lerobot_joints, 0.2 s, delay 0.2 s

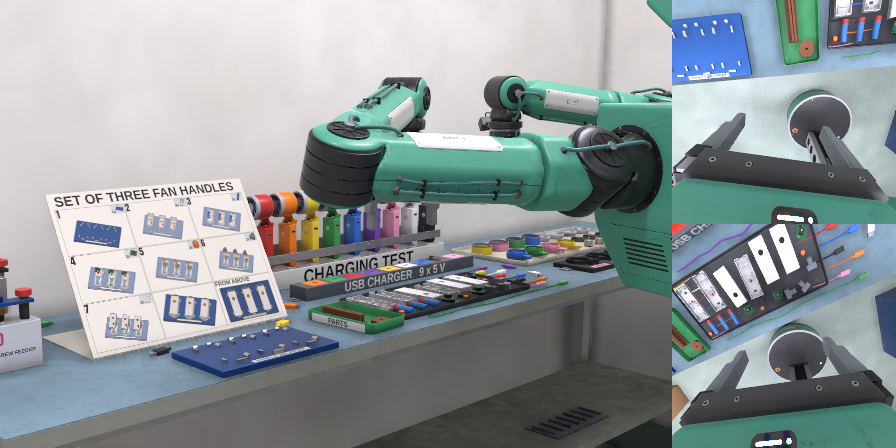R joints 98 14 -83 94 -82 98 -99, 533 36 1029, 0 0 -100, 0 -100 0, 110. L joints 142 87 -123 134 106 -102 48, 355 393 1023, 0 0 -100, 0 -100 0, 110. Torso joints 565. Base. Camera -982 1236 1255, 87 -47 -15, -47 -88 0
{"right_j1.pos": 97.9, "right_j2.pos": 13.5, "right_j3.pos": -83.2, "right_j4.pos": 93.8, "right_j5.pos": -81.7, "right_j6.pos": 98.0, "right_j7.pos": -98.7, "right_grip.pos": 100, "left_j1.pos": 142.3, "left_j2.pos": 86.8, "left_j3.pos": -122.7, "left_j4.pos": 134.3, "left_j5.pos": 105.7, "left_j6.pos": -101.9, "left_j7.pos": 48.2, "left_grip.pos": 100, "t1.pos": 565.3, "forward.pos": 0.0, "left.pos": 0.0, "turn_left.pos": 0.0}

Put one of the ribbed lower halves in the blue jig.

{"right_j1.pos": 98.0, "right_j2.pos": 13.4, "right_j3.pos": -83.2, "right_j4.pos": 94.0, "right_j5.pos": -81.7, "right_j6.pos": 98.1, "right_j7.pos": -98.4, "right_grip.pos": 100, "left_j1.pos": 142.4, "left_j2.pos": 87.1, "left_j3.pos": -122.6, "left_j4.pos": 134.4, "left_j5.pos": 105.7, "left_j6.pos": -102.2, "left_j7.pos": 48.2, "left_grip.pos": 100, "t1.pos": 565.2, "forward.pos": 86.5, "left.pos": -14.2, "turn_left.pos": 9.1}
